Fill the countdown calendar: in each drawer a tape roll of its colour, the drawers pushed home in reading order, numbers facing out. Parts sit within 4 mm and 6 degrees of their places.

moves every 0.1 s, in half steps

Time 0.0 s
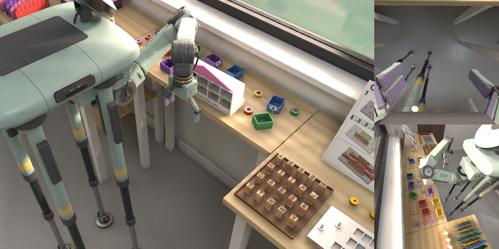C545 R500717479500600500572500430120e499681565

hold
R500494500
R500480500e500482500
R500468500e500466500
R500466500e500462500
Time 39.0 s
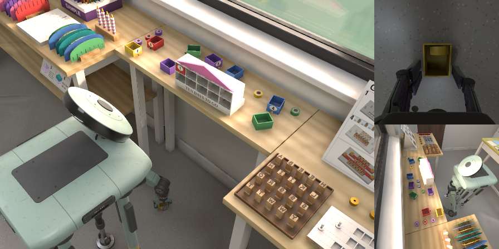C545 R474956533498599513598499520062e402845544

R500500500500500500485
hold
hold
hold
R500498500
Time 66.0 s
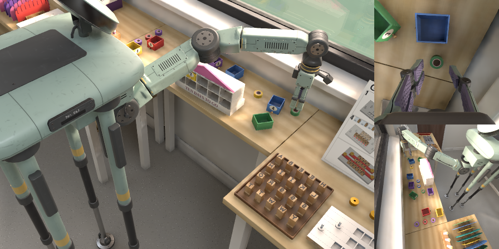C545 R608723503500600500545500589052e520674515

hold
hold
hold
R499510502500498500494
R499524502
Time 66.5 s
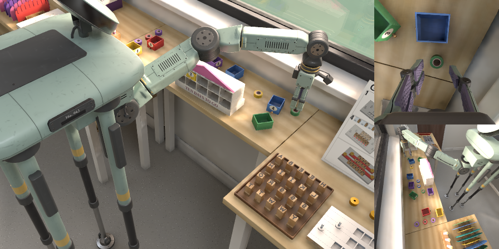C545 R608724503500600500545500589052e519672515

R499536502
R500540500
R500530500
R498520499500500500486
R500508500
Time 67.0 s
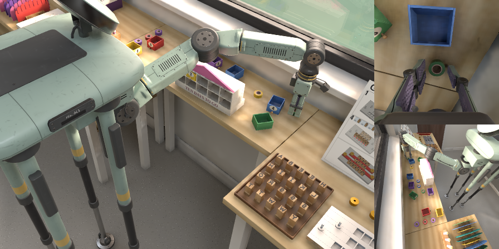C545 R608732503500600500545500589045e519675518

hold
R500500500
R500498500
R500488500
R498474499
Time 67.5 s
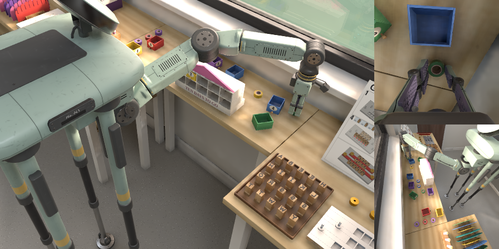C545 R608732503500600500545500589034e519675517

R488460493500494500500
R474452488500486500500e482484517
R451460478500472500500e466490542
R430472467500460500500e455492556
R414484458499452502500e450500563
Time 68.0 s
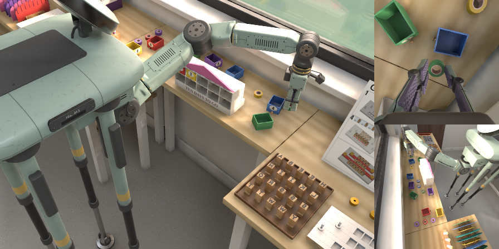C545 R598721498500600501526499597034e512671525

R405494454499446502500e448498559
R410500457499448502500e454502548
R420502463499456502500e464504535
R442502471499468502500e476506525
R466502482498480503500e490508513
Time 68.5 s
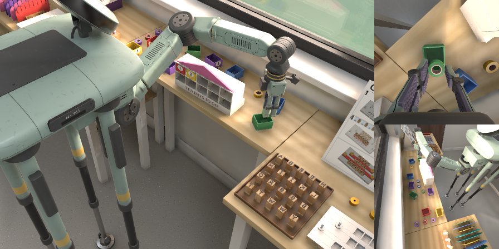C545 R575720488501600501484499599034e500671537

R486502492498490503500e498506506
hold
R500500500
hold
hold
R500504500
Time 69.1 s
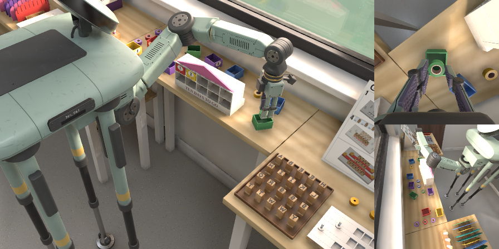C545 R574721487500600500479500598034e500672538

R500510500
R500518500
R498522499
R498518499
R500512500
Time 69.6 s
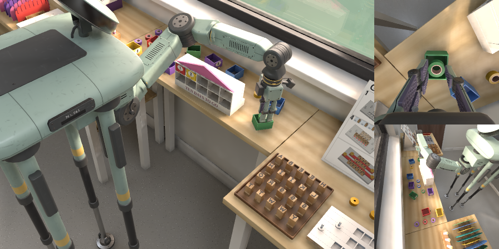C545 R573725487500600500479500598034e500673539

R502506501
R500504500500500500524
hold
R500500500
hold
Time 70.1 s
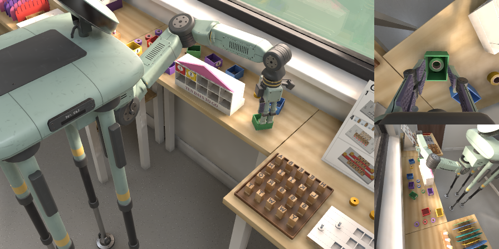C545 R574726487500600500479500598049e500674539

hold
hold
R500500500500500500504
R504500501500500503500
R512500501500500507500
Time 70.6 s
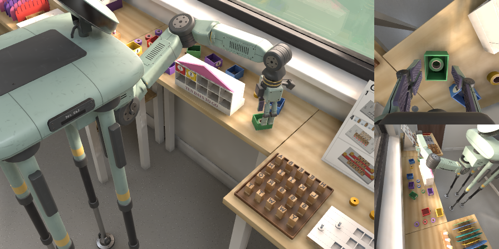C545 R574726487499600500479500598062e501674539

R519504502497500510500
R520508503496500515500
R518516503498500513500
R513522502498500509500
R509522502498500506500
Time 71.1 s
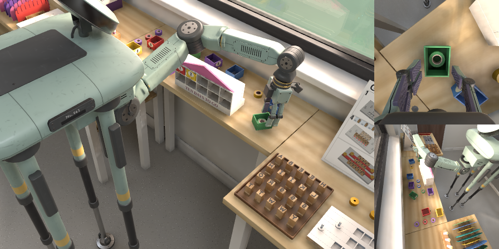C545 R579729488488599497479500598062e508678534

R506514502499500504485
hold
hold
R500500500
hold
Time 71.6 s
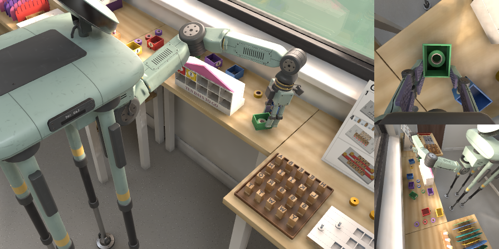C545 R579731488486599497479500598050e509679533

hold
R500498500
R500490500500500500497
R498476499
R491458496500508500500
R477448490500518500500
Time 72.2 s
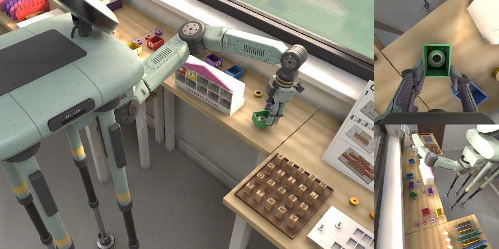C545 R579727488486599497480500598049e509677532

R455452484500536500500
R433462480500554500500
R415476476500570500500
R401486478500582503500
R395492486502588504500
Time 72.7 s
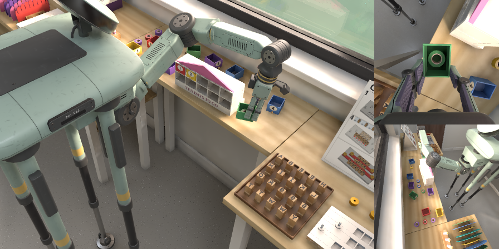C545 R562717483487599504528500596049e500672538

R394492495500592503500
R395492506500594503500e447508540
R394492518502596504500e436502542
R398492529502592504500e419492542
R401492538500594503500e399492544
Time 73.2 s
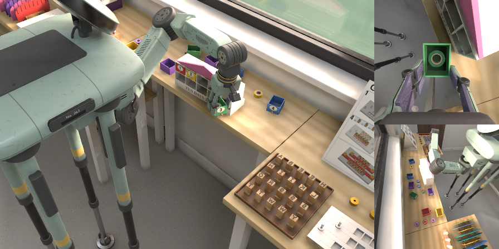C545 R530715485496599516595499531049e483672549

R408492549500590503500e389504544
R410492557503588502500e369506542
R424494561504578501500e361506528
R440496560507568500500e368508516
R466498552511548498500e399504504
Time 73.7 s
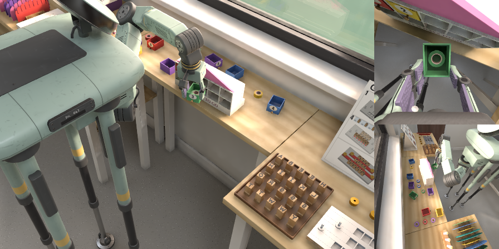C545 R508713500510598518589499455049e448674559

R486500542514528495500e428496496
R500502527511512496500e456486492
R505502514508504496500e477480490
R505502506e490486493
hold
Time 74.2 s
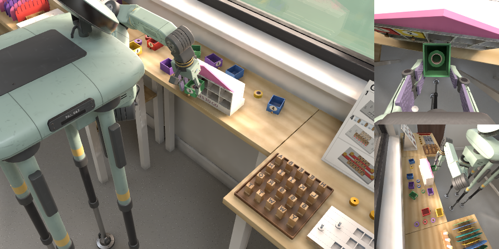C545 R507713507517596524582500443049e437672557

hold
hold
R501498498505500496500
R501498498510498493500
R503500500
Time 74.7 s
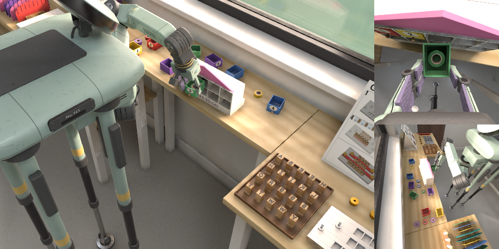C545 R508713507519594528583500444049e437670556

R506504502
R509506504
R511506506
R512506507
R511506508500502500500
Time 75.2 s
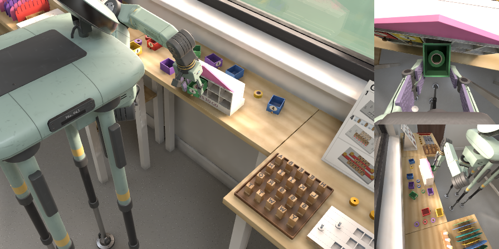C545 R510714508519594529583500444049e438670557

R509500512496508502500
R508494519491514506500
R512490527488514509500
R514490528488514509500e488512503
R508494519492510507500e482492494
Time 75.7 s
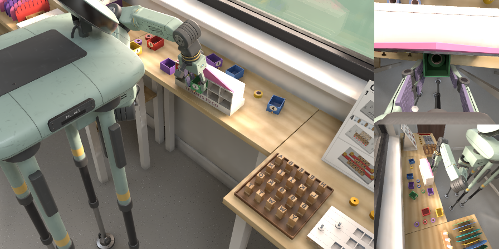C545 R513713514516597519577500436049e437676559

R503496510e484484491
Re492488494
hold
hold
hold
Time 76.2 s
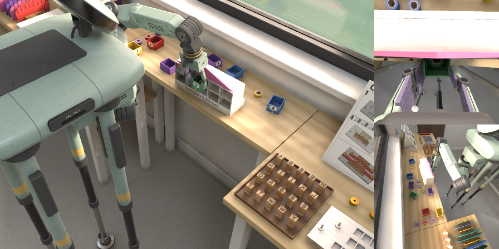C545 R514713515515597517575500434049e434674558

R500500500500500500508
hold
hold
hold
R495500494
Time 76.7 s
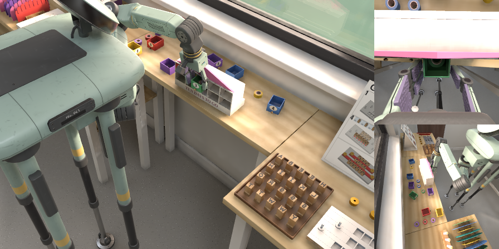C545 R513713515515597517575500434057e434674558

R486500482
R476500472
R468500466
R476500465500502500500
R494500468
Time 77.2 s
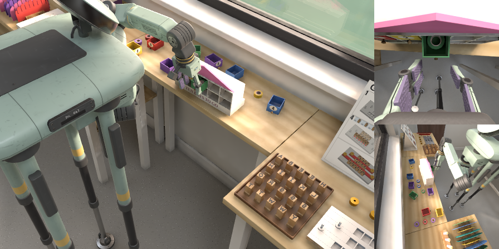C545 R508712507515597518575500434057e433672557

R511500478
R523500490
R528500503
R528500519
R527500528
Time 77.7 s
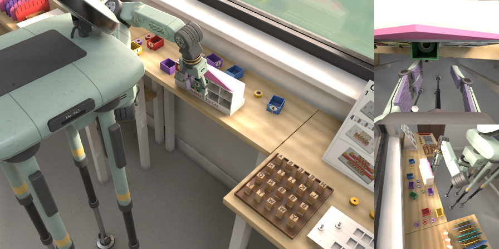C545 R514712507515597517575500434057e439669556

R524500531
R521500526
R514500518
R508500509
hold
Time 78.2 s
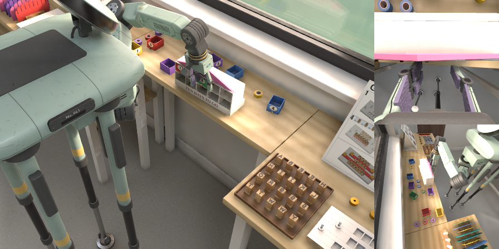C545 R518713512515597517575500434057e440671557

R502500501
hold
hold
R492498494
R487494488
R484478488
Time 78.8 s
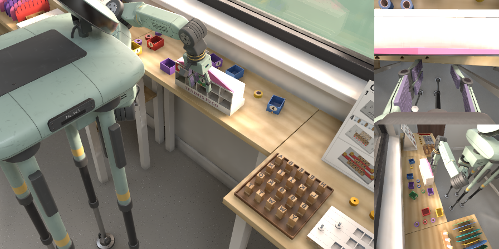C545 R516711510515597518575500434057e440671557

R483458492499502502495
R494438511496502502500
R505426534495502504500e496486492
R516438559492504507500e500496497
R522460577491506508500
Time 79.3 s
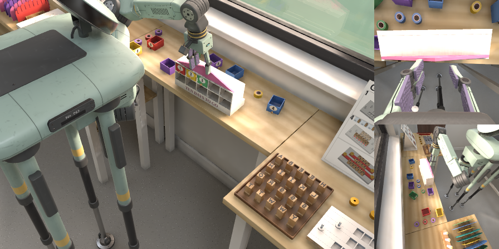C545 R517695519512598512573499432052e438668556

R529490592491506508500e507520510
R531518596493508510500e495508504
R529542594494508508500e495516506
R527558590495506506500e505532514
R524574581495504506500e503528512
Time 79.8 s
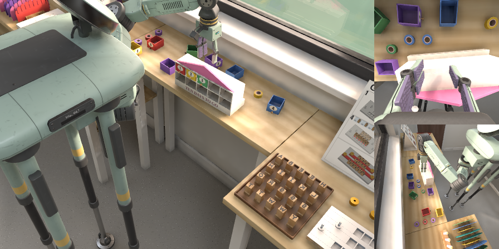C545 R525704544504600504569500427052e439674558

R523582572495504506500e502518507
R519580562496504505500e504524508
R514574548498504503500e507530510
R510554533499502502500e506526509
R507532520499502502500
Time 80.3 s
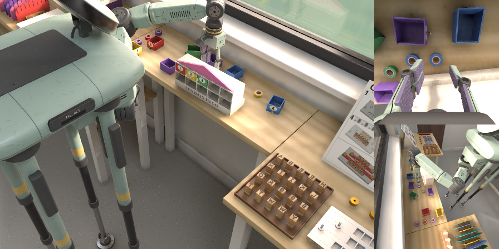C545 R529722557500600500566500425052e440681561

R504514508
hold
hold
hold
R500510500501500498494
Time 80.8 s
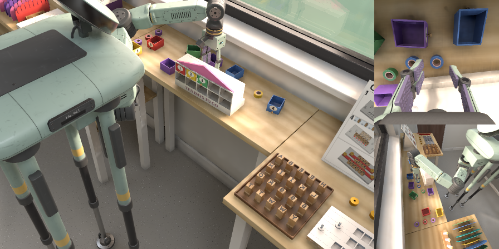C545 R529723558500600500566500425052e441682561

R500522500
R500536500
R500540500
R500532500
R500518500500500500486
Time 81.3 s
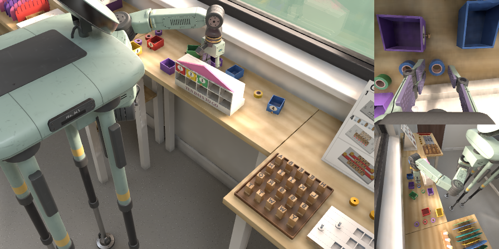C545 R529732558501600500566500425046e440686562

R500508500
hold
hold
R500498500
R500488500
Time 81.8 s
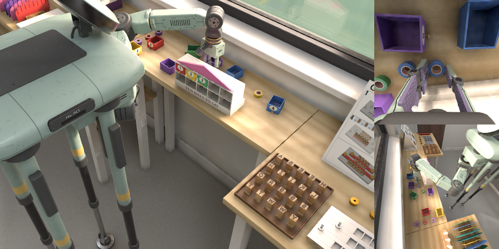C545 R529732558501600500566500425034e440687562

R501474498
R512460491500498500500
R524454481500496500500
R546458465500492500500
R564470451502490501500
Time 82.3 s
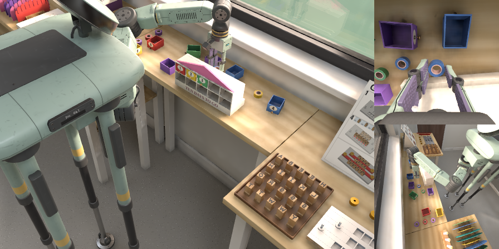C545 R537722552501600500569500428034e446681561

R578486439500488503500
R587496430500486500500
R590500430500484500500
R590500430498484499500
R591502428500486497500
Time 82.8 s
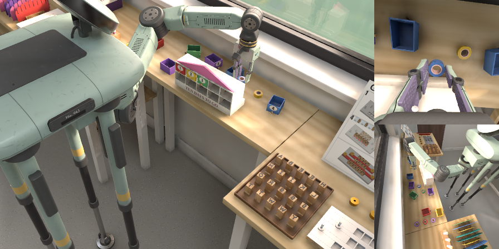C545 R561721533499600500579500438034e472676555

R590500430501486498500
R589500432501486498500
R590500430500486497500
R582502437500486497500
R568502449501488498500
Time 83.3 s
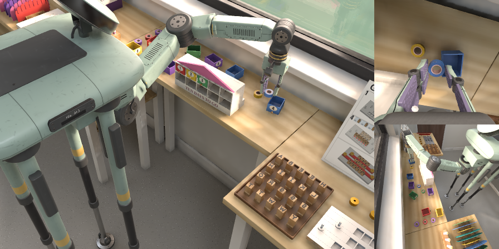C545 R582721516500600500586500448034e498676542

R549500464501492498500
R528500479
R514500491498498499500
hold
hold
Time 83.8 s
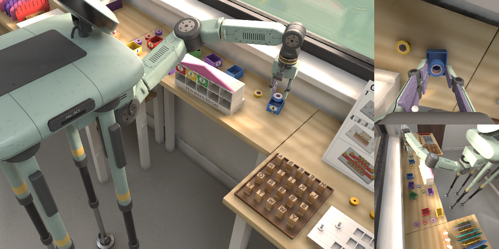C545 R590721510500600500588500452034e505676536

hold
R500504500
R500510500
R500518500500502500500
R500522500
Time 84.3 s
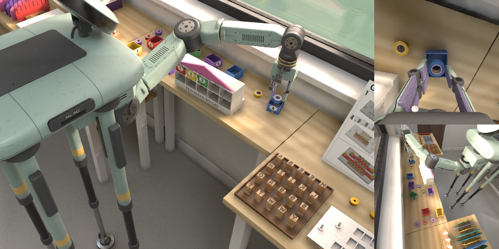C545 R590723510500600500587500451034e505677536

R500518500
R500512500
R500506500
R500502500500500500524
hold
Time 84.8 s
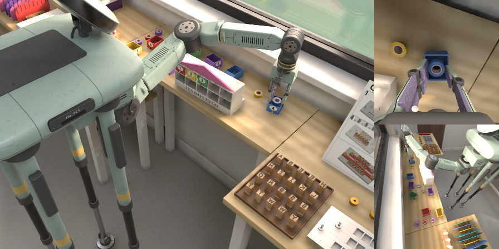C545 R590726510500600500587500451035e505679537

R500500500
hold
hold
hold
R500500500501500498504
